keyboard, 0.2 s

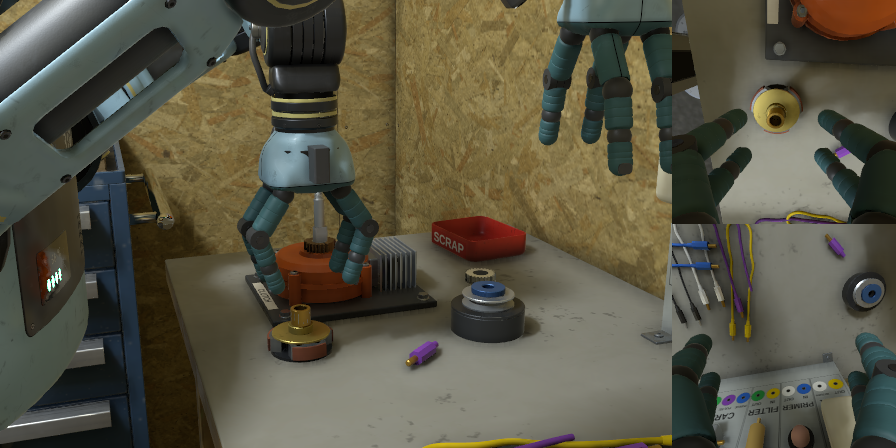R 202 96 587, 0 100 0, -11 0 99, 112, tips 19 -66 131, 19 66 131, -19 66 131, -19 -66 131. L -30 232 700, 0 100 0, 94 0 33, 56, tips 19 35 131, 19 -37 131, -19 -37 131, -19 35 131. Base. Camera 313, 0 26 97, 100 2 0

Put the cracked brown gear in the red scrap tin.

L> d12 r17 w31 q6 x9 thumb 0 -2 0 index 0 1 0 middle 0 2 0 ring 0 -2 0
